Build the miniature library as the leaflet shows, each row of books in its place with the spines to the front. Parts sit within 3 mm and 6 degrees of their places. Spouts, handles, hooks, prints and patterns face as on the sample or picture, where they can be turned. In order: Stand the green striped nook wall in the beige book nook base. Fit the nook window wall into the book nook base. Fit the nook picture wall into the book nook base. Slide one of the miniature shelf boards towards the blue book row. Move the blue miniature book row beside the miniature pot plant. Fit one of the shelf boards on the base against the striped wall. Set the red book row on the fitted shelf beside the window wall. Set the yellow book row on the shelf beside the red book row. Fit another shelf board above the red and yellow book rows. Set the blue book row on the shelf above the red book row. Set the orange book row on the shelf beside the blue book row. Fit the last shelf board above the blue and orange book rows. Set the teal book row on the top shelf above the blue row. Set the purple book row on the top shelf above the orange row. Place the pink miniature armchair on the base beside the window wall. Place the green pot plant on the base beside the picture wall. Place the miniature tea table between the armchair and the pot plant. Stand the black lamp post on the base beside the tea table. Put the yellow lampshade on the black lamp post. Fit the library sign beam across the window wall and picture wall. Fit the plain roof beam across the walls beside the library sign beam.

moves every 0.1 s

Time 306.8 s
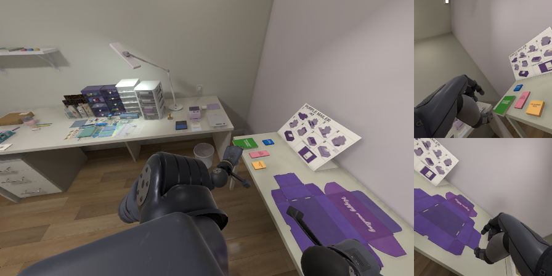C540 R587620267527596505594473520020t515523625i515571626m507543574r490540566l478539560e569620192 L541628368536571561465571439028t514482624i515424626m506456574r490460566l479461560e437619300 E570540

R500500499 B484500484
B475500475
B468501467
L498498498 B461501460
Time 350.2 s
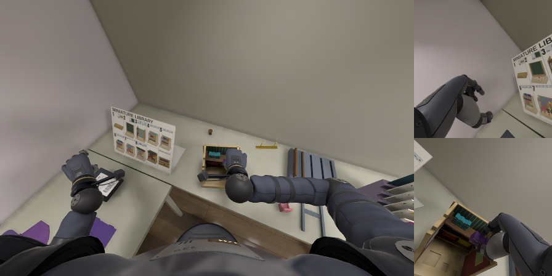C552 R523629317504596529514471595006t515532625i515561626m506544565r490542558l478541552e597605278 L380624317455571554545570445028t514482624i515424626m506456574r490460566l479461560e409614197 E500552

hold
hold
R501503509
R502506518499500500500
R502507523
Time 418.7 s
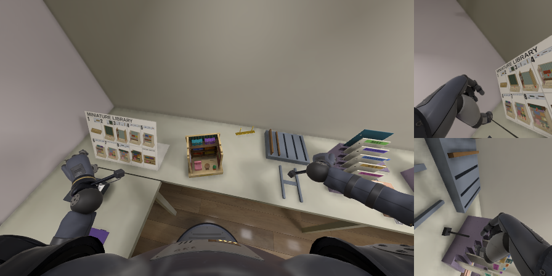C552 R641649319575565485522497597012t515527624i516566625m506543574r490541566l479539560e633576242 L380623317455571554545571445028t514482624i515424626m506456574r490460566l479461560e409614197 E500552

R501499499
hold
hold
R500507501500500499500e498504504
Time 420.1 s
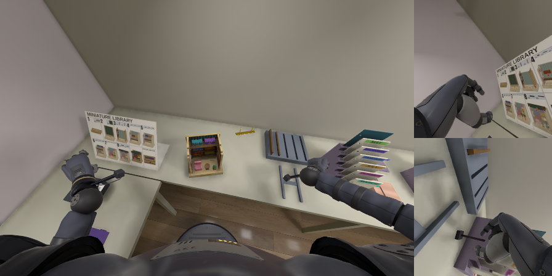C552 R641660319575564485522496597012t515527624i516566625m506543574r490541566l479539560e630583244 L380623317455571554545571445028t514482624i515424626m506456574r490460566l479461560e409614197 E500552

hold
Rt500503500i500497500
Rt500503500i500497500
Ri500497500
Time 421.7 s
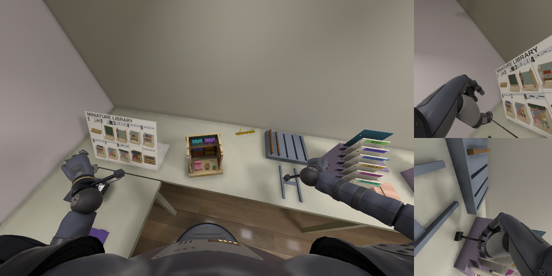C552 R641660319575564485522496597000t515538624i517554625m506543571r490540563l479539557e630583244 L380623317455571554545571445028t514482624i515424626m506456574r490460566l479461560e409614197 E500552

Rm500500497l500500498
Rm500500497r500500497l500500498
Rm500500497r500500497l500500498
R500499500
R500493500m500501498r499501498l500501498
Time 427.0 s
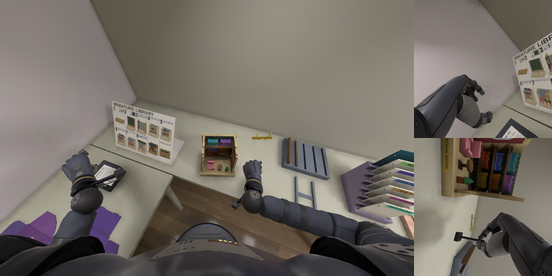C552 R558649318573555540456492590000t516538624i517554626m506544565r490542557l478542552e608611250 L380623317455571554545571445028t514482624i515424626m506456574r490460566l479461560e409614197 E500552

R453493481501488498500e479516502
R452493483501487498500e477516502
R451490486501487498500e476515505
R452486492501487497500e475513509
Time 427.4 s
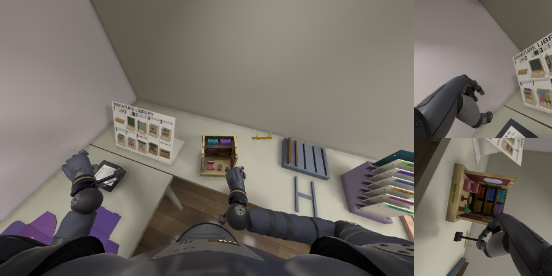C552 R537645311566552554440492580000t516538624i517554626m506544565r490542557l478542552e598618251 L380623317455571554545571445028t514482624i515424626m506456574r490460566l479461560e409614197 E500552

R456484502501487497500e477509514
R465482519502487498500e485502522
R477487532502486498500e497493526
R491502541501486498500e510486524
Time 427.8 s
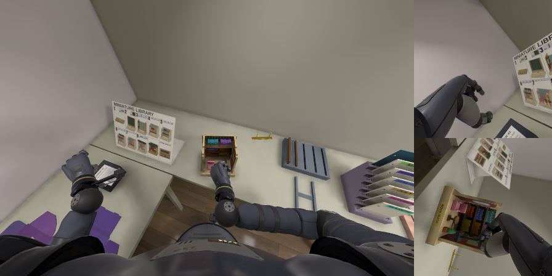C552 R521638318556547568425493566000t516538624i517554626m506544565r490542557l478542552e592619260 L380624317455571554545570445028t514482624i515424626m506456574r490460566l479461560e409614197 E500552

R500516542501487499500e517484518
R505521534501491500500e515486511
R506520523501494500500e511490506
R505514514500496500500
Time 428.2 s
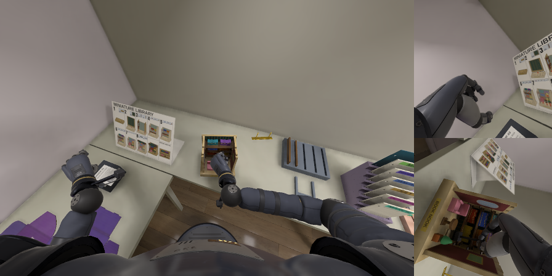C552 R521645332547545576417494555000t516538624i517554626m506544565r490542557l478542552e596614265 L380623317455571554545571445028t514482624i515424626m506456574r490460566l479461560e409614196 E500552

R503508507500498500500
R502503503500499500500
hold
hold
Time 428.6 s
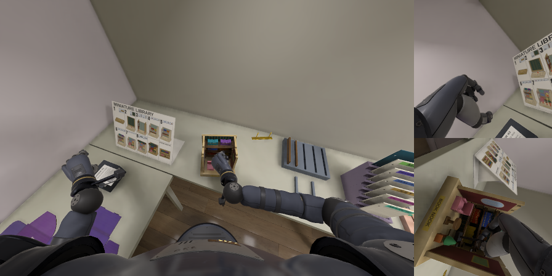C552 R522648334545545577415494553000t516538624i517554626m506544565r490542557l478542552e597613266 L380624317455571554545571445028t514482624i515424626m506456574r490460566l479461560e409614197 E500552

R500504500500499499500
R501508500
R501510499499499499500
R501510499499498498500
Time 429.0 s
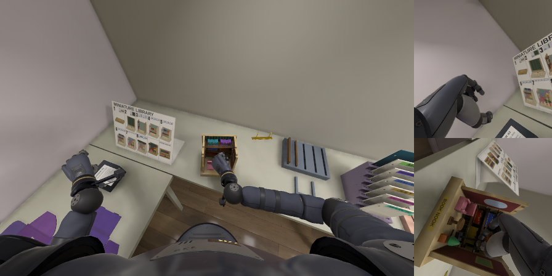C552 R522650334545545577415495552000t516538624i517554626m506544565r490542557l478542552e597613265 L380624317455571554545571445028t514482624i515424626m506456574r490460566l479461560e409614197 E500552

R500509500
R500507500
hold
R500502499
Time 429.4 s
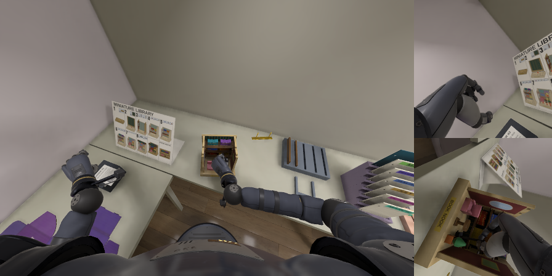C552 R522653334544545578414497551000t516538624i517554626m506544565r490542557l478542552e597613265 L380623317455571554545571445028t514482624i515424626m506456574r490460566l479461560e409614197 E500552

R499501499
R498500498
R497499498
R498500498499500501500
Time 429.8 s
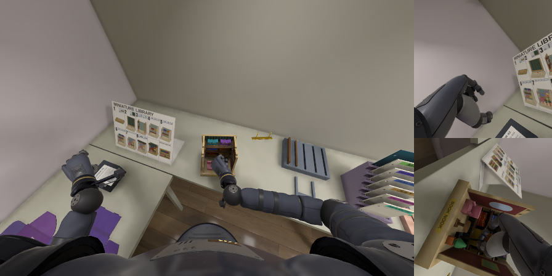C552 R521653334544545578414497551000t516538624i517554626m506544565r490542557l478542552e597614265 L380623317455571554545571445028t514482624i515424626m506456574r490460566l479461560e409614197 E500552

R500500500497501503500
R503499502495501505500
R504499504494500506500
R504499504494500506500
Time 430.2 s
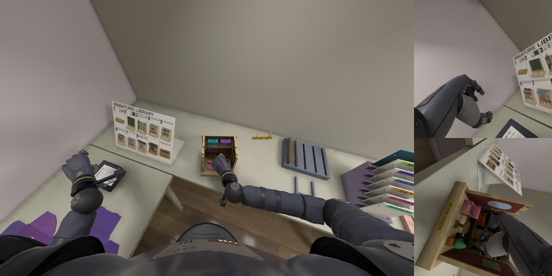C552 R522653334542552574415495552000t516538624i517554626m506544565r490542557l478542552e598612265 L380623317455571554545571445028t514482624i515424626m506456574r490460566l479461560e409614197 E500552

R504500503494501507500
R504500503494500506500
R503501503497500504500
R502501503
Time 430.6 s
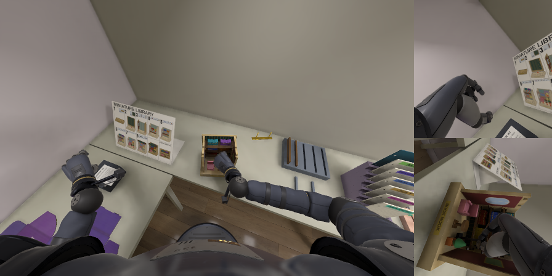C552 R523654335537561570415491553000t516538624i517554626m506544565r490542557l478542552e601610265 L380623317455571554545571445028t514482624i515424626m506456574r490460566l479461560e409614197 E500552

R503501502
R503501502
hold
hold
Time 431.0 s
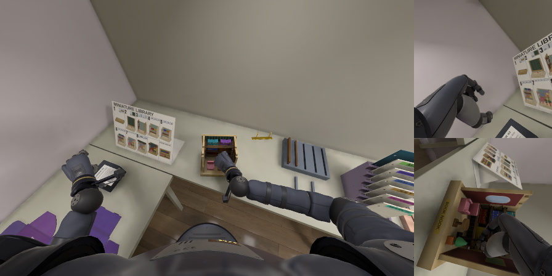C552 R524654336537561570416491553000t516538624i517554626m506544565r490542557l478542552e602610265 L380623317455571554545571445028t514482624i515424626m506456574r490460566l479461560e409614197 E500552

hold
Rt500503499i500497499
Rt499500500i500499500
Rt500498500i500501500
Rt501497500i500503500
Rt501496500i500504500
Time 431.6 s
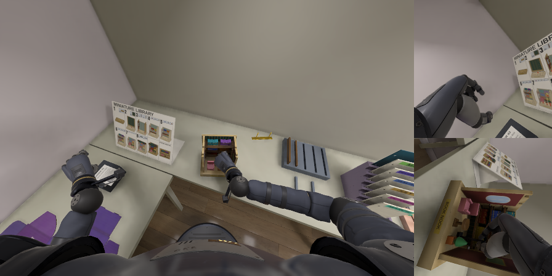C552 R524654336537561570416491553000t515536624i517555626m506544565r490542557l478542552e602610265 L380623317455571554545571445028t514482624i515424626m506456574r490460566l479461560e409614197 E500552

Rt500493500i499509500m500500502r500500502l500500501
Rt500495500m500501504l501498503
Rm500501504r500499506l500499502
Rt500499500i499502500m500499506r500500504l501498503
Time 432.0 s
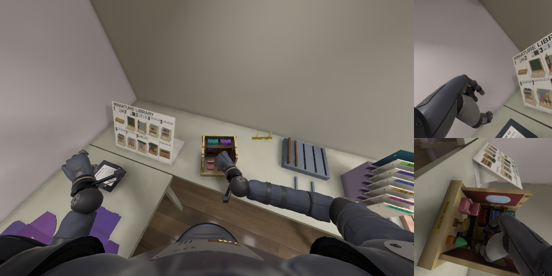C552 R524654336537561570416491553009t515530624i516563626m506545568r490542559l478540554e602610265 L380623317455571554545571445028t514482624i515424626m506456574r490460566l479461560e409614197 E500552

Rr500500503l501498503
R500496500m500499504r500500502
R500489500r500500502l500500502
R500483499m500500502r500500502
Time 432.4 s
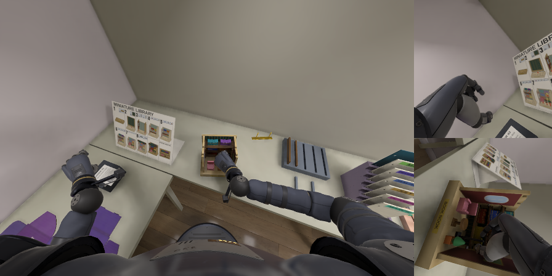C552 R524652336537561570415491553009t515530624i515565626m506544573r490541564l479538558e602610265 L380623317455571554545571445028t514482624i515424626m506456574r490460566l479461560e409614197 E500552

R500481496l500500501e504494506
R500484495r500499501l500500501
R500490496
R500495498
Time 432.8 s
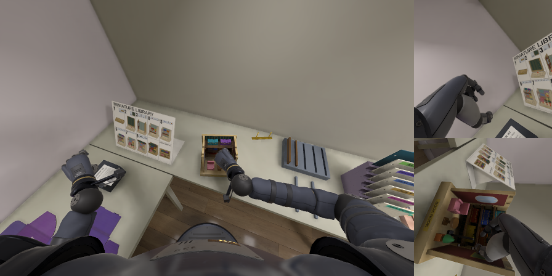C552 R524646335537561570415491553009t515530624i515565626m506543574r490541566l478539559e604608267 L380623317455571554545571445028t514482624i515424626m506456574r490460566l479461560e409614197 E500552

R500498499
hold
hold
R495493497t500496500i500503500 L504493506500501500500
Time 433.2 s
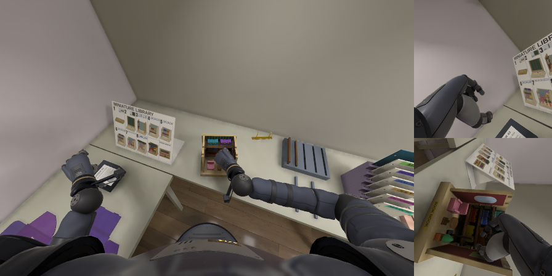C552 R524645334537561570416491553009t515530624i515565626m506543574r490540566l478539559e604608267 L380623317455571554545570445028t514482624i515424626m506456574r490460566l479461560e409614197 E500552

R490484495t500489500i500510500 L509485514500502500500
R485472494 L515476524500504500500
R484463494 L518470530500505500500
R492456499 L520466534500505500500e477503544
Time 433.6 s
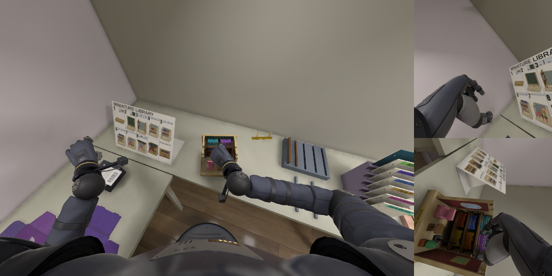C552 R518632332537561570415491553024t515519624i515574626m506544574r490540566l478539559e600609270 L387612328458571557542571443028t514482624i515424626m506456574r490460566l479461560e403616207 E500552

R504455506499500499500 L522464535500506500500e478501549
R520462515499499499500 L523463536500506500500e482500552
R532471522499498499500 L522464534500506500500e487499553
R540479526499498499500 L519469529500505500500e492498547
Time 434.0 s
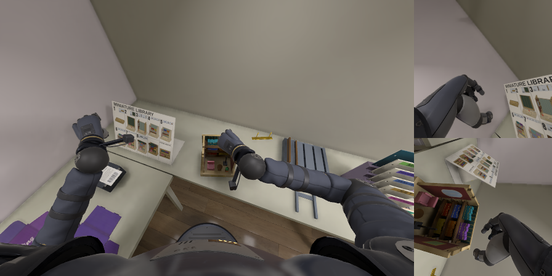C552 R526618337537561570415493551025t515519624i515574626m506544574r490540566l478539559e606600275 L395599341462571560538571440028t514482624i515424626m506456574r490460566l479461560e396616229 E500552

R542485527498498499500 L515475523500504500500e495497538
R543488527498498499500 L510484515e498497525
R542489526499498499500 L505492508501502500500
R542489526499498499500 L502497503
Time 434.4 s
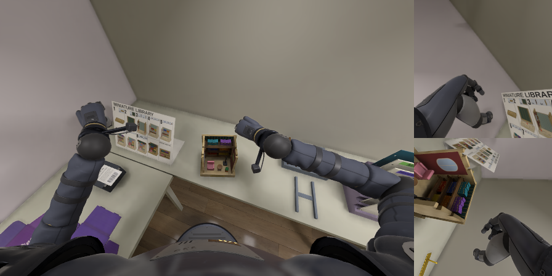C552 R546612350536563569413496549025t515519624i515574626m506544574r490540566l478539559e620585271 L400591349465571561535571438028t514482624i515424626m506456574r490460566l479461560e394615241 E500552

R541489525 L500498501
R534489521500499500500
R526491516
R516493511
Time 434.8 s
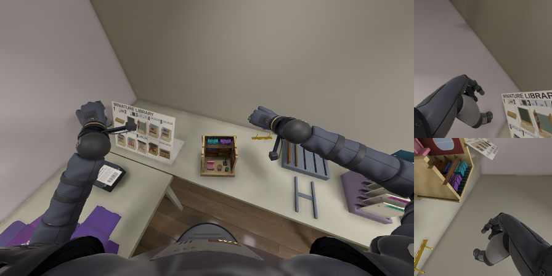C552 R558608358535563570412496548025t515519624i515574626m506544574r490540566l478539559e627576266 L400591349465571562535571439028t514482624i515424626m506456574r490460566l479461560e394615241 E500552

R509496506
hold
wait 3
R500500500 B500500499
B503500493
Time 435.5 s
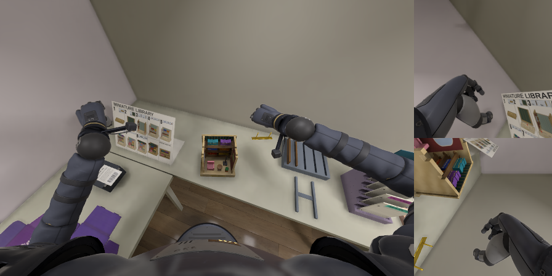C552 R561607360535563570412496548025t515519624i515574626m506544574r490540566l478539559e628574266 L400591349465571562535571439028t514482624i515424626m506456574r490460566l479461560e394615241 E500552

B508500480
L501500501 B513500465
R502502502 L502501503 B518499452
R503501501 L503501503 B522499442
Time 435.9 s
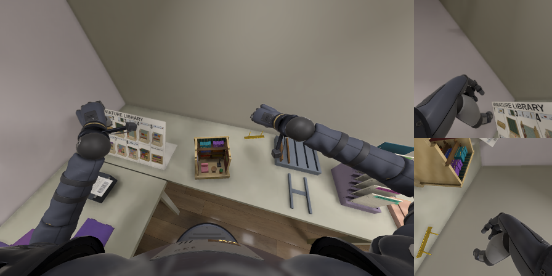C552 R561607360535563570412496548025t515519624i515575626m506544574r490540566l478539559e628574266 L400591349465570562535571439028t514482624i515424626m506456574r490460566l479461560e394615242 E500552

B526498434
B528498429
R501500500 L501499500 B529498426
B528498427
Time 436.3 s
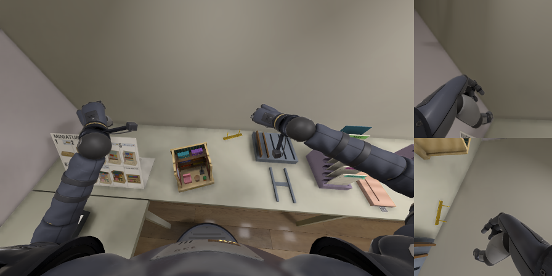C552 R561607360535563570412496548025t515519624i515575626m506544574r490540566l478539559e628574265 L401591349465571562535571439028t514482624i515424626m506456574r490460566l479461560e394615242 E500552

R501500499500501500500 B527498430
B525498436
B521499445
R499500500 L499500499 B517499456
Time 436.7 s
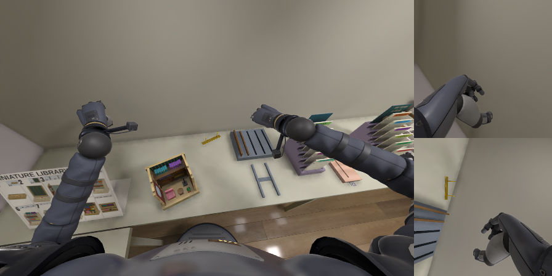C552 R561607359535563569413496548025t515519624i515575626m506544574r490540566l478539559e628574265 L401591349465571562535571439028t514482624i515424626m506456574r490460566l479461560e394615241 E500552

R498499499 L498500498 B512499468
R498499499 B507499482
B502500496
R498499499500499500500 L498499497 B500500506
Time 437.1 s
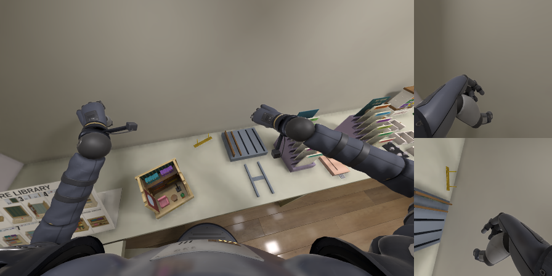C552 R561607360535563569413496548025t515519624i515575626m506544574r490540566l478539559e627574265 L400591349465571562535571439028t514482624i515424626m506456574r490460566l479461560e394615241 E500552

B500500512
B500500519
B500500526
R500500501 B500500533
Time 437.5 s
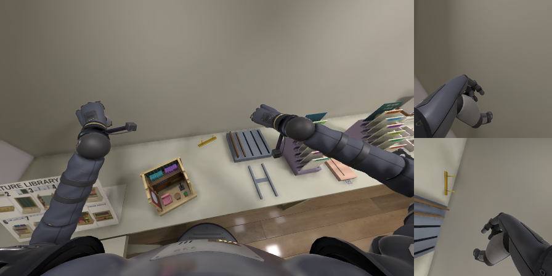C552 R561607360535563570412496548025t515519624i515575626m506544574r490540566l478539559e627574266 L400591349465571562535571439028t514482624i515424626m506456574r490460566l479461560e394615241 E500552

R499499500 L499500499 B500500539
B500500545
B500500551
R499500500 L499500500500499500500 B500500556
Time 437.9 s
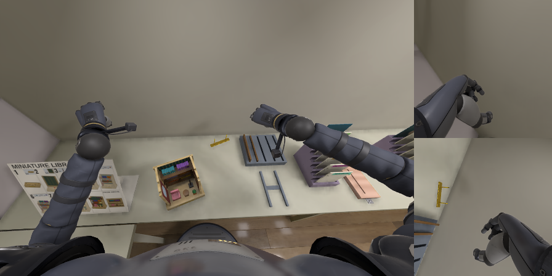C552 R561607360535563570412496548025t515519624i515575626m506544574r490540566l478539559e628574266 L400591349465570562535571439028t514482624i515424626m506456574r490460566l479461560e394615241 E500552

B500500561
B500500565
R499500500 B500500570
L499500499 B500500574
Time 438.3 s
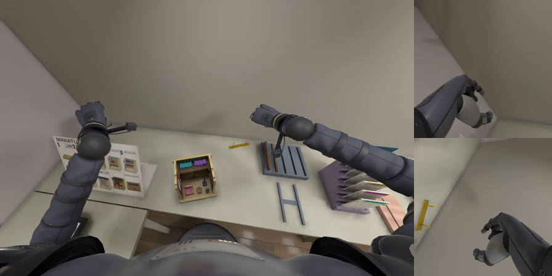C552 R560607360535563569412496548025t515519624i515575626m506544574r490540566l478539559e627574266 L400591349464570561535571439028t514482624i515424626m506456574r490460566l479461560e394615241 E500552

B500500577
B500500579
B500500582
B500500584
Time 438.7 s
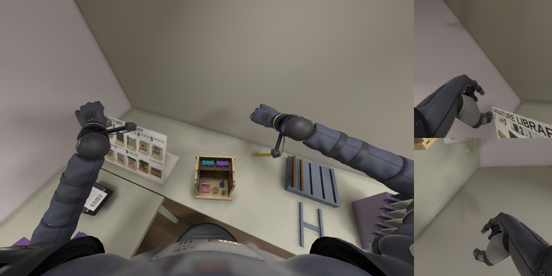C552 R560607360535563569412496548025t515519624i515575626m506544574r490540566l478539559e627574266 L400591349464571561535571439028t514482624i515424626m506456574r490460566l479461560e394615241 E500552

B500500585
B500500585
B500500586
B500500585
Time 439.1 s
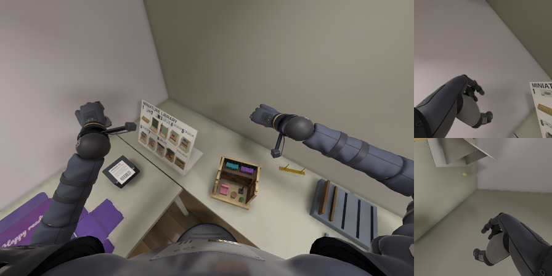C552 R560607360535563569412496548025t515519624i515575626m506544574r490540566l478539559e627574266 L400591349465571561535571439028t514482624i515424626m506456574r490460566l479461560e394615241 E500552

B500499584
B500499582
B500499580
B501499577
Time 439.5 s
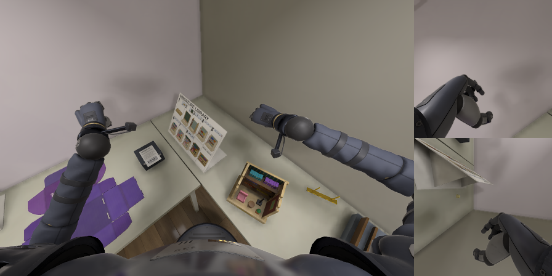C552 R560607360535563569412496548025t515519624i515575626m506544574r490540566l478539559e627574266 L400591349465571561535571439028t514482624i515424626m506456574r490460566l479461560e394615241 E500552

B501499574
B500499570
B500499566
B500499561
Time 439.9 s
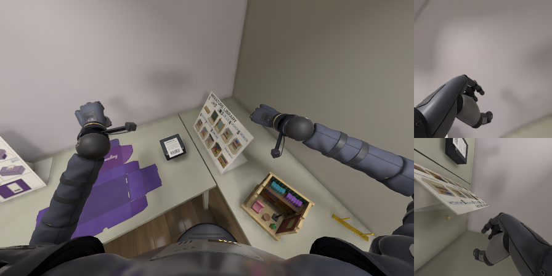C552 R560607360535563569412496548025t515519624i515575626m506544574r490540566l478539559e626574269 L400591349465571561535571439028t514482624i515424626m506456574r490460566l479461560e394615238 E500552

B500499556
L501500500 B500499550
B501499544
R501500500 B501499539
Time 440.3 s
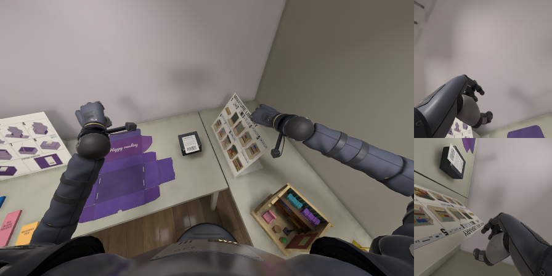C552 R560607360535563569412496548025t515519624i515575626m506544574r490540566l478539559e627574266 L400591349465571561535571439028t514482624i515424626m506456574r490460566l479461560e394615241 E500552

L501499501 B500499533
R501500499 B500499526
B500499519
L501500499 B500499513
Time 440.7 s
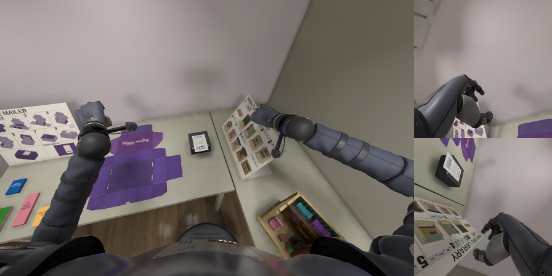C552 R561607360535563569412496548025t515519624i515575626m506544574r490540566l478539559e628574266 L400591349465571561535571439028t514482624i515424626m506456574r490460566l479461560e394615241 E500552

R501500500 L502500500
hold
R501500500
hold
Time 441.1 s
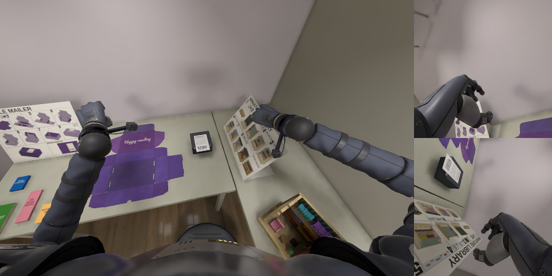C552 R561607360535563569412496548025t515519624i515575626m506544574r490540566l478539559e628574266 L400591349464571561535571439028t514482624i515424626m506456574r490460566l479461560e394615241 E500552

hold
L499500500500501500500
hold
hold
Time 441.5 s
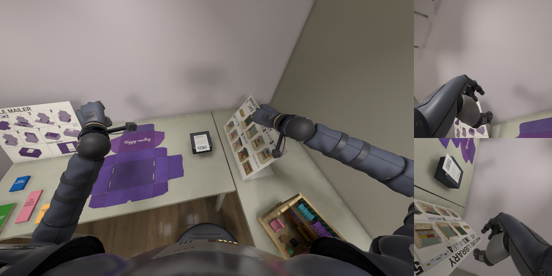C552 R561607360535563569412496548025t515519624i515575626m506544574r490540566l478539559e628574266 L400591349465571562535571439028t514482624i515424626m506456574r490460566l479461560e394615241 E500552

hold
R508498507 B500500500
R516497515
R526499524
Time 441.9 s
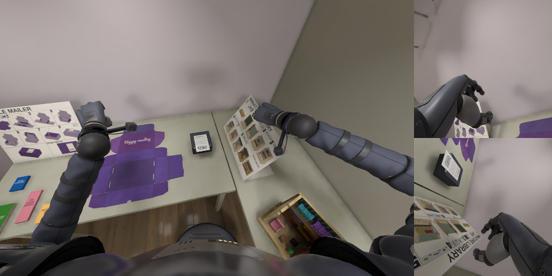C552 R564606363535563569412496548025t515519624i515575626m506544574r490540566l478539559e628573266 L400591349465571562535571439028t514482624i515424626m506456574r490460566l479461560e394615241 E500552

R533502532500499500500
R537506536
R538509537500499500500
R537514537499498499500
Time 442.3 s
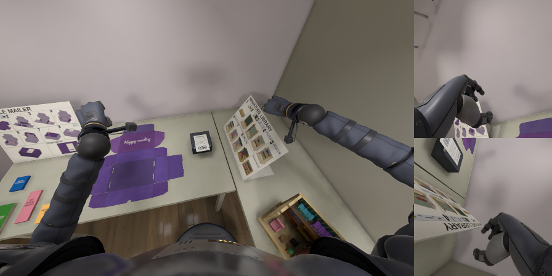C552 R579609377534563570412496547025t515519624i515575626m506544574r490540566l478539559e628570268 L400591349465571562535571439028t514482624i515424626m506456574r490460566l479461560e394615241 E500552

R536518537499498499500
R533525534
R530532529500498499500
R523541520
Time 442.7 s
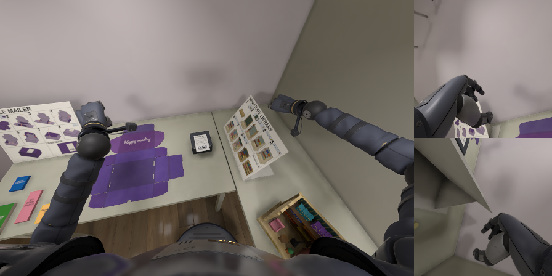C552 R593620392533564570410498544025t515519624i515575626m506544574r490540566l478539559e624569276 L400591349465571562535571439028t514482624i515424626m506456574r490460566l479461560e394615241 E500552

R516548511500499499500
R507554501499499499500
R500554495499498500500
R495554489
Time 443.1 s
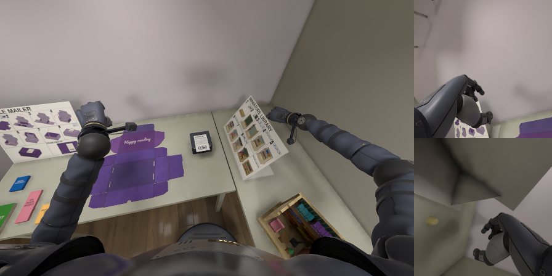C552 R597641394532564570409499543025t515519624i515575626m506544574r490540566l478539559e617581279 L400591349465571562535571439028t514482624i515424626m506456574r490460566l479461560e394615241 E500552

R492551486500498499500
R492543486
R492534488500499499500
R495521492
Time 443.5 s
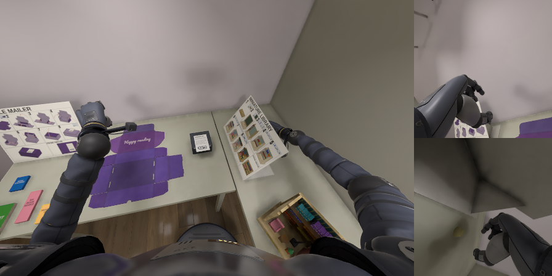C552 R594660388531564570409500541025t515519624i515575626m506544574r490540566l478539559e610595275 L400591349465571562535571439028t514482624i515424626m506456574r490460566l479461560e394615241 E500552

R497511496
R499504498
R499502499
hold
hold
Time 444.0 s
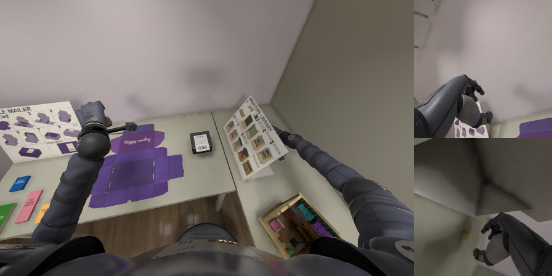C552 R593663387531564570409500541025t515519624i515575626m506544574r490540566l478539559e609597274 L400591349465571562535571439028t514482624i515424626m506456574r490460566l479461560e394615241 E500552

hold
hold
hold
R500499501
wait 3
